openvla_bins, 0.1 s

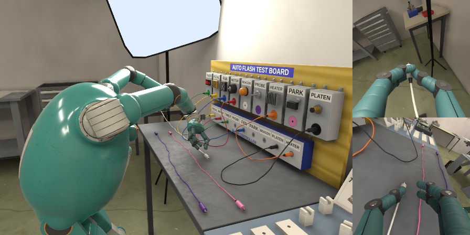R 117 129 1120, 21 72 -66, -83 -22 -51, 21, tips 0 -20 146, 12 19 146, -12 19 147. L -107 -57 1765, -31 32 89, 93 29 22, 0, tips 0 8 145, 12 1 143, -12 -14 148. Base. Camera 462, -2 -97 -25

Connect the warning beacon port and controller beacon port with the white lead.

130 128 130 128 128 128 44 128 128 128 128 128 128 128 128 128 128 128 128 128 128 128 0 128 128 128 128 128 128 128 128 128 128 128 128
